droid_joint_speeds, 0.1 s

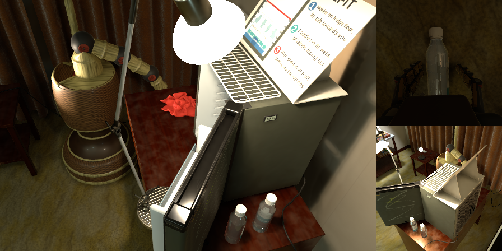R joints -7 118 3 48 -105 -10 56, 552 109 28, 12 18 -98, 83 -55 0, 95. Torso joints 23. Base. Camera 277 -1573 1780, 17 70 -69, 98 -19 5

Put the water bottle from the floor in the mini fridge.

[0.00, 0.05, -0.05, -0.01, -0.02, 0.00, 0.02, 0.59, 0.000, 0.000, 0.000, 0.00]
